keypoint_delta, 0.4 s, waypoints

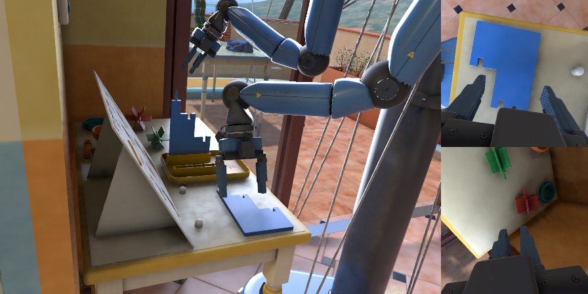R -85 238 1225, -50 86 -8, -85 -50 -13, 20. L 93 423 756, 14 91 -40, -95 0 -32, 89. Base. Camera 471, 4 39 92, 100 -9 0

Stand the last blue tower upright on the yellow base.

R500500500500501500500501500 L502531493 B500500500
